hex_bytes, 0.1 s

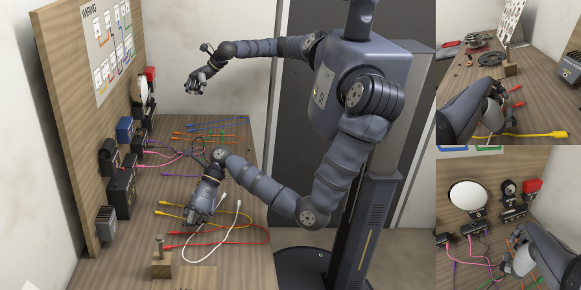R -96 547 1320, -25 84 -48, -71 17 68, 10, tips 18 29 107, 18 65 108, 6 43 75, -10 40 66, -21 39 60. L -94 733 794, -51 86 -2, -2 0 100, 10, tips 17 -29 107, 18 -65 108, 6 -43 74, -10 -40 66, -22 -39 60. Base. Camera 781, 1 51 86, 100 -1 0

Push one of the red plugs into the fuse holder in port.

800800800800800800E2E80080080080080080080080080080080080080080080082C7DD856800800800E58800800800800800800800800800800800800800800800800800800
